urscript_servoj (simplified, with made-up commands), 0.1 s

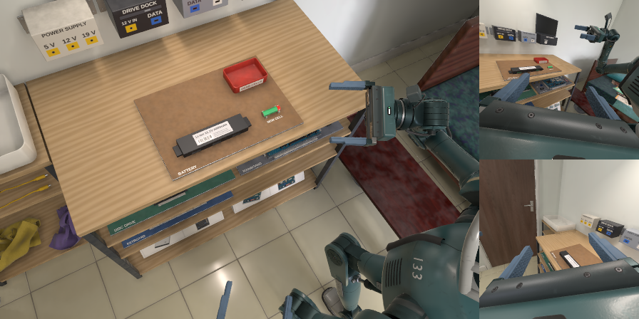R joints 56 33 -23 135 -129 68 9, 444 -63 1132, 71 70 -7, 68 -66 33, 110. L joints -3 28 60 133 -60 92 -30, 293 306 1017, 56 -82 -7, -83 -56 -3, 110. Torso joints 266. Base. Camera 289 417 1751, 30 -35 -89, -68 -73 6
right: servoj([0.9752, 0.5731, -0.4032, 2.3600, -2.2501, 1.1878, 0.1642])
right: rq_move(0)
left: servoj([-0.0447, 0.4834, 1.0456, 2.3255, -1.0477, 1.6012, -0.5187])
left: rq_move(0)
set_torso([0.266])
set_base([0.000, 0.000, 0.0000])

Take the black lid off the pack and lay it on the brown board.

right: servoj([0.9740, 0.5732, -0.4034, 2.3579, -2.2497, 1.1858, 0.1624])
left: servoj([-0.0440, 0.4840, 1.0431, 2.3244, -1.0489, 1.6007, -0.5192])
set_base([0.042, 0.028, -0.0462])
